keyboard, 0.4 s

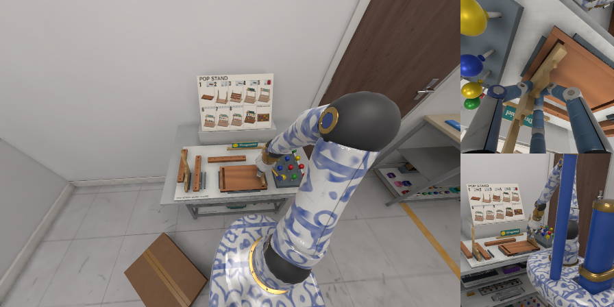R 158 658 446, -3 96 28, -100 -1 -7, 5, tips 0 -16 146, 6 6 142, -5 5 144. Base. Camera 738, 0 77 64, 100 0 0

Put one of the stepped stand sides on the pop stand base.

> f8 s2 z6 middle -1 0 1
